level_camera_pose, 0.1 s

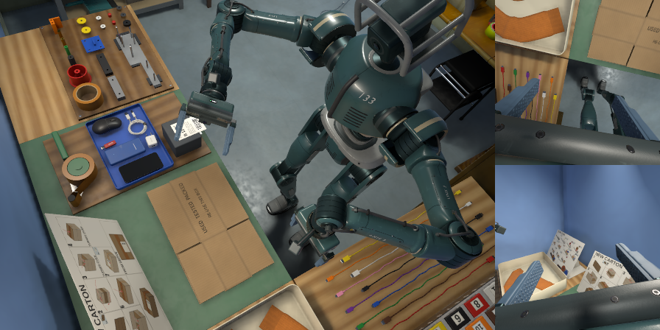R -28 766 483, -14 6 -99, -96 -26 12, 110. L 254 924 296, 0 100 0, -49 0 87, 110. Base. Camera 1268, 9 87 49, 99 -11 0
R493691371486506401404474512110 L563731324500600500451500587110 B500500500

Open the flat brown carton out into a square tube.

R493704370483534408402488514110
